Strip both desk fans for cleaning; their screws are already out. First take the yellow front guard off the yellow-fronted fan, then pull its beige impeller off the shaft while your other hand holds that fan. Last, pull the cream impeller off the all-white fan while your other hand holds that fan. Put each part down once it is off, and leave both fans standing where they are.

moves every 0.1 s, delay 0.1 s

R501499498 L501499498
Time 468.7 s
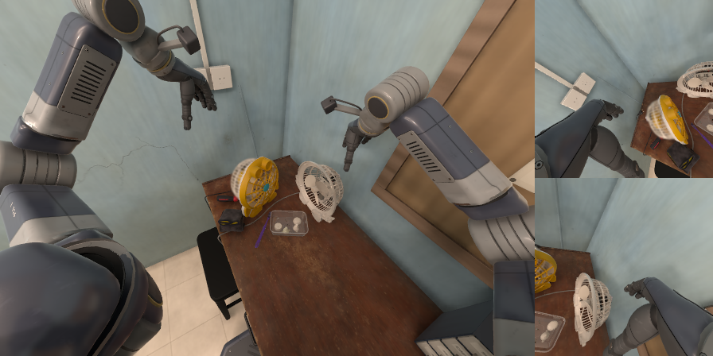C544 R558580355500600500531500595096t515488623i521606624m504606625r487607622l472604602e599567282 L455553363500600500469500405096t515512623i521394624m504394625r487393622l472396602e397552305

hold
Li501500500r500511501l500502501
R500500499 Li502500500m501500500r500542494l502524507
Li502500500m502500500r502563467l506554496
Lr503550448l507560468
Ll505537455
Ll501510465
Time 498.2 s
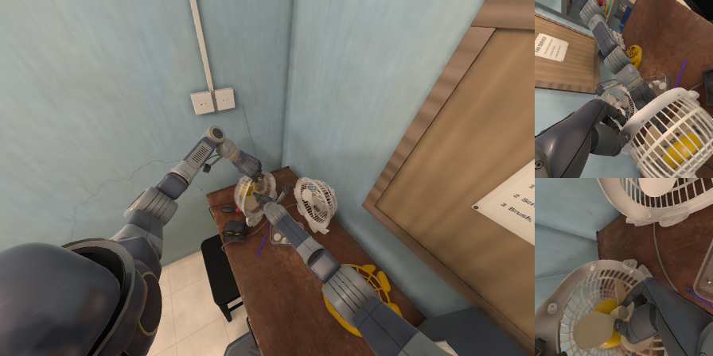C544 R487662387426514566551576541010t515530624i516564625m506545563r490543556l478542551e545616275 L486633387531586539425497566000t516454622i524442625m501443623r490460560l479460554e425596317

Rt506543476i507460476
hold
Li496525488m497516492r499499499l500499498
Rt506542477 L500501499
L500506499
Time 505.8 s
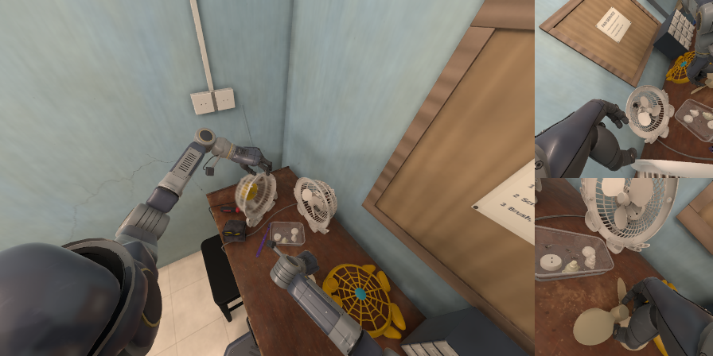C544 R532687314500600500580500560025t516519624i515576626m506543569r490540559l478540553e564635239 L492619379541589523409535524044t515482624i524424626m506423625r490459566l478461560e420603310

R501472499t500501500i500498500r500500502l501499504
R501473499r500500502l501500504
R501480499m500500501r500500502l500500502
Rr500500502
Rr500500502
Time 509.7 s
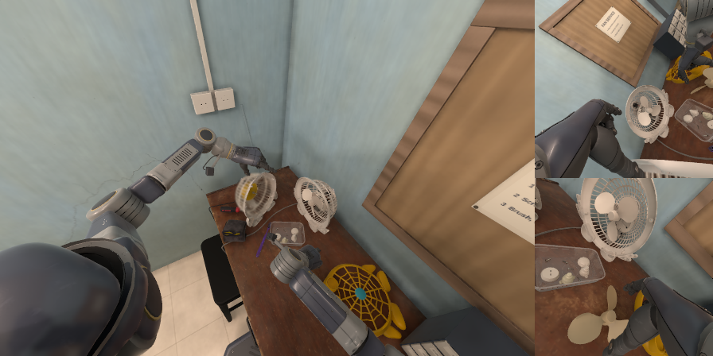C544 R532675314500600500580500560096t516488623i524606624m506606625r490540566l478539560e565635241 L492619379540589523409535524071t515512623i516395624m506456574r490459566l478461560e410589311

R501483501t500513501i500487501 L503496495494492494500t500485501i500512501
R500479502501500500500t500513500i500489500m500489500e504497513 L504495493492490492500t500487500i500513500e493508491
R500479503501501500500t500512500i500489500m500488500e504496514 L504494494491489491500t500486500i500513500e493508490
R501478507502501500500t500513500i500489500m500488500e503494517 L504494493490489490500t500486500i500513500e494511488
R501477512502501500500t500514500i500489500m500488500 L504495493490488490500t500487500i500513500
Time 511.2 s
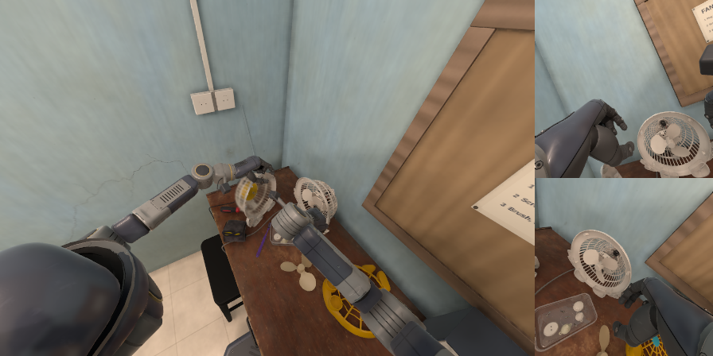C544 R534641333499599511583494555034t515523624i523572625m506572625r490540566l479539560e566623265 L501618371569571515444565449015t515474624i515432625m506457574r490460566l479461560e402604292

R505480518504501500500 L509510494491488491500
R505480518504502501500 L510512494491488492500
R505481518504502501500 L511514493490489491500
R506482519504502500500 L511515493490489491500
R508484519504502500500 L511516494490488491500
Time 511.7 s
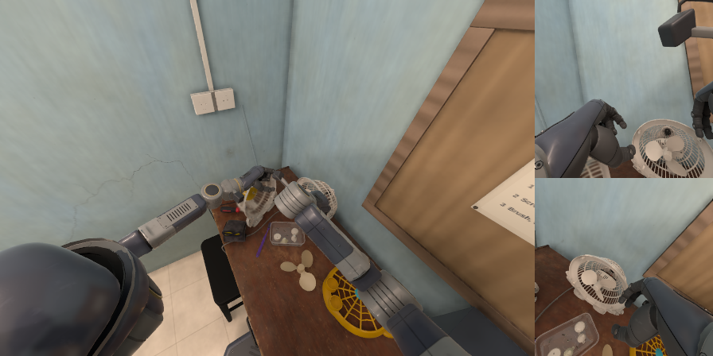C544 R536630344499598518585491552038t515520625i523573625m506573625r490540566l479539560e566617273 L506624369577561519470561427019t515477625i515430625m506457574r490460566l479461560e404610286

R508485519505502500500e503488511 L511516494490488491500
R509486520505502501500 L513518494490489491500
R510487520505502501500 L513519494491489491500
R511489521505502500500 L514521494491488491500
R512490521505502500500 L514523494490488491500
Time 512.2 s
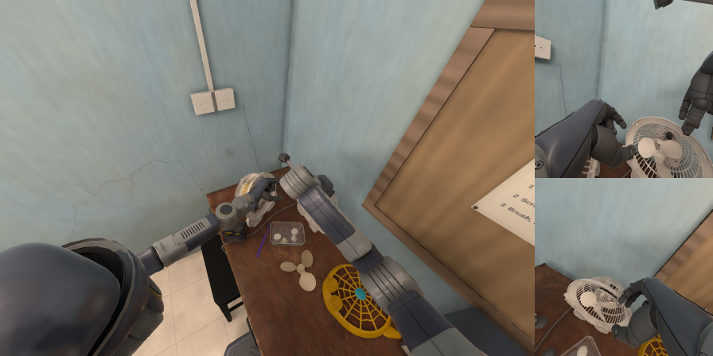C544 R540623356499597526587488548038t515520625i523573625m506573625r490540566l479539560e566611279 L513634366582550526498549413019t515477625i515430625m506457574r490460566l479461560e411619280

R512493521505502501500 L515524494490488491500
R513496520505502501500 L515525495490488491500
R514498520505502500500 L515526495490489491500e544524470
R513499519505502500500 L515525495491489492500e549521468
R509504512 L516525495491489492500e544513477
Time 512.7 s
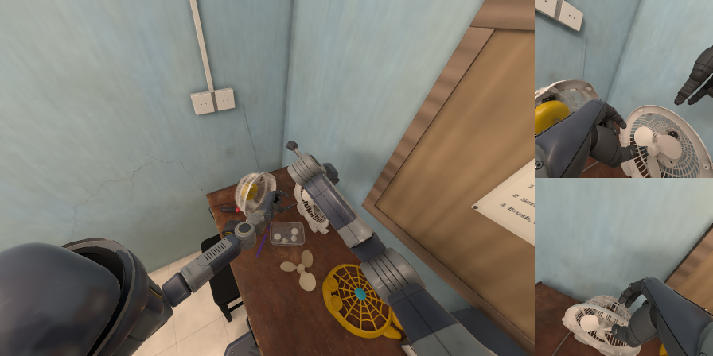C544 R547619369500594534589484543038t515520625i523573625m506573625r490540566l479539560e567607282 L521647365584541536526529408019t515477625i515430625m506457574r490460566l479461560e430633266

R505509505502501500500 L517526496491490493500e525505498
R502512502 L520522501495494496500e504498526
R501513501 L522513507499497498500e497493544
R500509501 L516504507
hold
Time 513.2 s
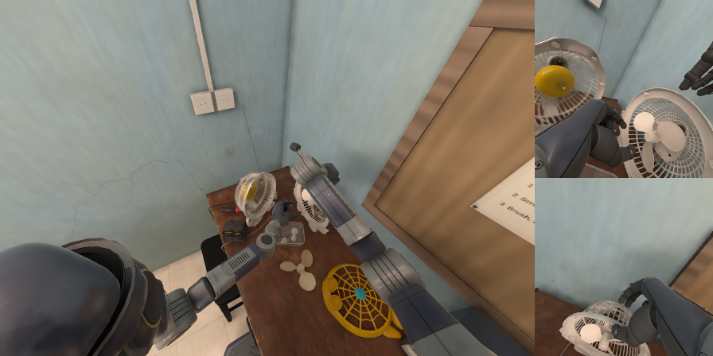C544 R550624373500593537589483541038t515520625i523573625m506573625r490540566l479539560e567608282 L531659366582537544541514410019t515477625i515430625m506457574r490460566l479461560e441635270

L501499498
hold
hold
hold
L510500504
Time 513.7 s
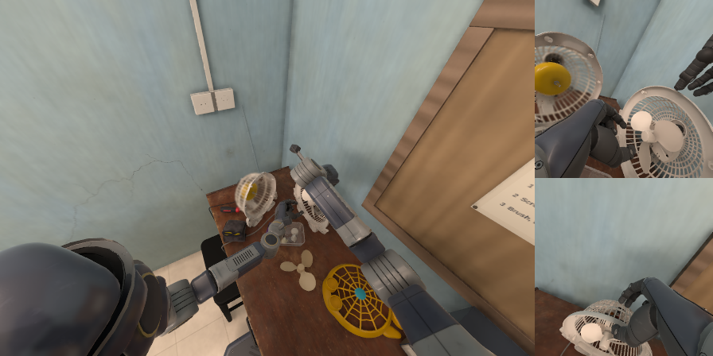C544 R550625374500593537589483541038t515520625i523573625m506573625r490540566l479539560e567609281 L533660366582537544541514410019t515477625i515430625m506457574r490460566l479461560e442635273

L520500508
L523499509
R500500498 L520499508
R500506498 L515498506
R499513498 L512498504
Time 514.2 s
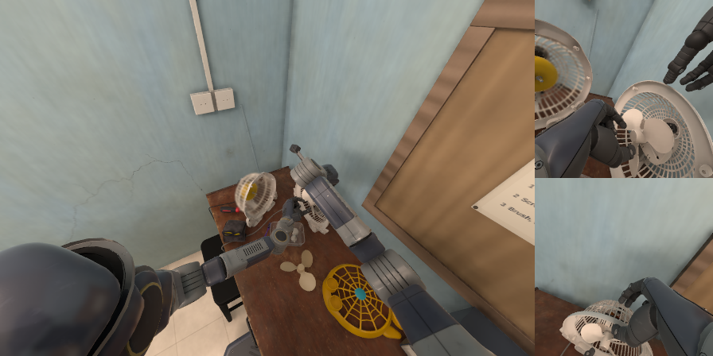C544 R549625373500593537589483541038t515520625i523573625m506573625r490540566l479539560e567609281 L542660370582537544541514410019t515477625i515430625m506457574r490460566l479461560e446631284

R499515498 L511499504
R500513498 L510499504
R500507499 L506499502
R500502499
hold
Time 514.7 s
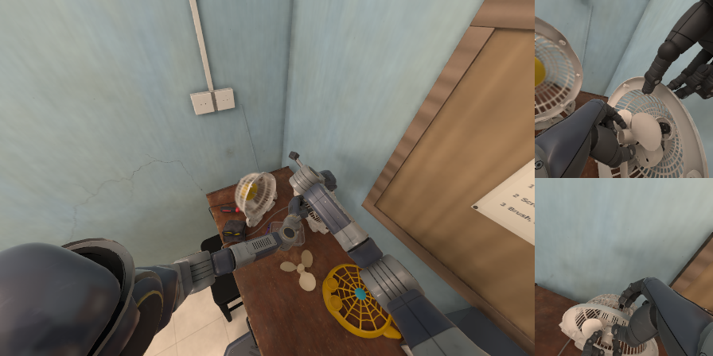C544 R549632373500593537589483541038t515520625i523573625m506573625r490540566l479539560e566611279 L547660373582537544541514410019t515477625i515430625m506457574r490460566l479461560e450629290

Rt500506500i500496500m500496500 Lt501494499i500503500
Rt500507500i500495500 Lt501493499
Rt500507500i500495500m500495500 Lt500494500i499504500
Rt500505500i500495500m500495500 Lt500497500i500504500
Rt500505500i500495500m500495500 Lt500502500i500504500
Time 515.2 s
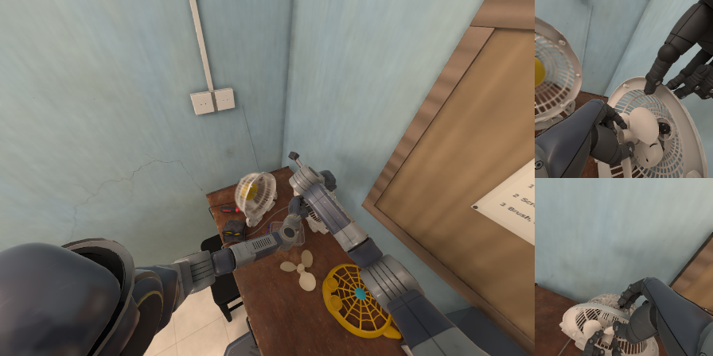C544 R549632373500593537589483541027t515527625i523568625m506569625r490540566l479539560e566611279 L547660373582537544541514410012t515472624i515433625m506457574r490460566l479461560e450629290

Rt500504500i500495500m500495500 Li500504500
Rt500505500i500495500m500495500 Lt501483495i502515495m500500498r500500498l500500499
Rt500505500i500495500m500495500 Lt504465486i506531486m500500497r500500497l500500497
Rt500505500i500494500m500495500 Lt506455476i509541475m500500497r500500497l501500497
Rt500501500i500494500m500495500 Lm500500497r500500497l501499497
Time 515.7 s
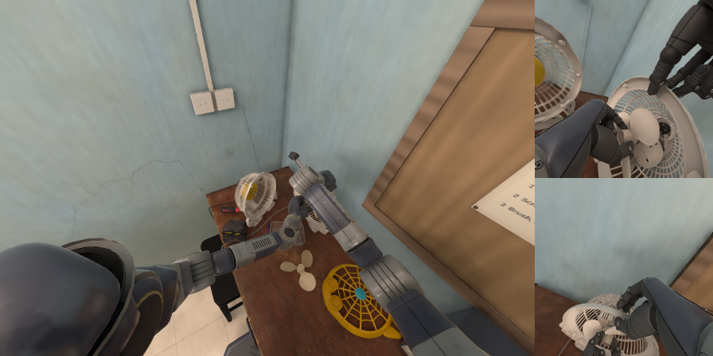C544 R549632373500593537589483541012t515534625i523561626m506561625r490540566l479539560e566611279 L547660373582537544541514410008t515470624i515437625m506457573r490460565l479461559e450629290

Ri500494500m500495500 Lt506457476i509541475m500500497r500500497l501499497
Ri500494500m500495500 Lm500500497r500500497
Rm500495500 Lt506459477m500500497r500500497l500500498
Ri500498499m500494499
Rt501521493i498490496m499492496r500500499l500500499 Lt506460478i509543474m500500497r500499497l500500498
